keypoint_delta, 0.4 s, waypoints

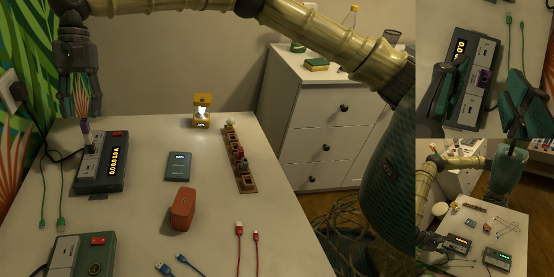R -270 349 517, 6 89 -45, -99 0 -14, 46. Base. Camera 517, 4 63 78, 100 -6 0

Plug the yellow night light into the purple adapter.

R564473534 B500500500
